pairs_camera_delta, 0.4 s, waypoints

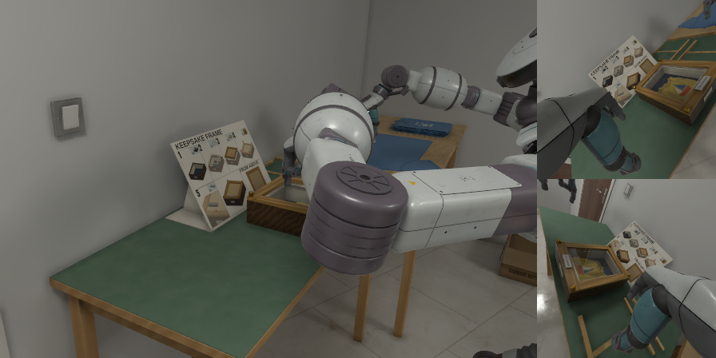R 333 -148 1627, -3 94 33, -99 2 -16, 53, tips 22 8 154, 22 108 155, 9 54 93. L 82 15 1134, -3 94 35, 64 29 -72, 53, tips 21 -8 153, 21 -108 155, 9 -55 93. Base. Camera 637, 3 -94 -34

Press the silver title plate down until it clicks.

done
